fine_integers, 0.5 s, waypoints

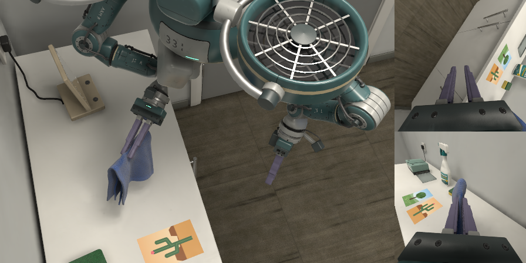R 305 -65 194, 94 2 -34, 2 -100 0, 9. L 128 275 68, 54 0 -84, 84 0 54, 20. Camera 805 382 1439, -45 -22 -87, -48 88 2
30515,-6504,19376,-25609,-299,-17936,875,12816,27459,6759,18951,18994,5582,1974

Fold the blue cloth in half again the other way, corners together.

25600,2956,19382,-23575,-4764,-16546,411,12874,27474,6756,19012,18992,5559,1974
